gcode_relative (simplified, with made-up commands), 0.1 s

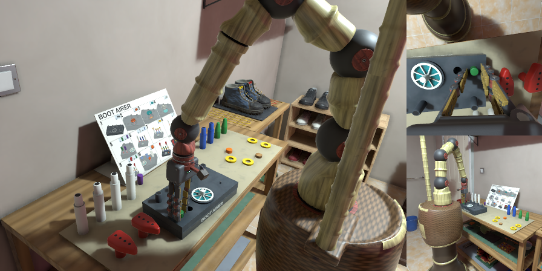R 396 229 88, -2 6 -100, 3 100 6, 36. Camera -84 816 741, 51 -73 -45, -80 -60 6

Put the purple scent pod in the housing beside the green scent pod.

G91 G1 X1.4 Y-1.4 Z7.0
